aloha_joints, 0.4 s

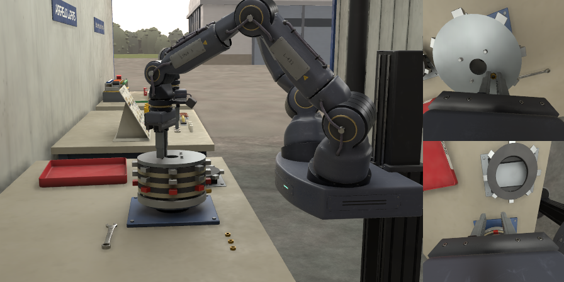R joints 9 26 4 90 -24 64 -84, 488 -297 1039, 0 0 -100, -100 0 0, 33. L joints -34 52 -12 75 -9 63 9, 518 -16 1003, 0 0 -100, 38 93 0, 12. Torso joints 572. Base. Camera 520 1378 1289, -10 -98 -18, -99 10 0
[-0.602, 0.908, -0.205, 1.314, -0.165, 1.092, 0.165, 0.11, 0.154, 0.455, 0.076, 1.578, -0.424, 1.115, -1.466, 0.30, 0.572, 0.000, 0.000, 0.000]

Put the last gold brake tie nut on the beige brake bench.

[-0.741, 0.942, -0.445, 1.311, 0.048, 1.092, 0.974, 0.07, 0.153, 0.453, 0.077, 1.577, -0.423, 1.118, -1.467, 0.30, 0.570, 0.000, 0.000, 0.000]
